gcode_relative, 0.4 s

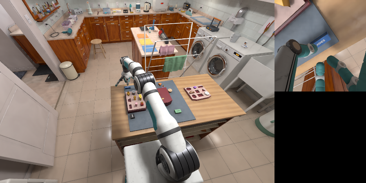R 788 126 97, 0 0 -100, 100 -1 0, 27, tips 0 -22 146, 113 -37 129, 13 17 146, -13 17 146, -113 -36 129. Base. Camera 21 173 839, 64 -13 -76, -19 -98 0

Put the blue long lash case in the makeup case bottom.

G91 G1 X-0.3 Y0.3 Z-32.1 A0.0 B0.0 C0.0 S27.8
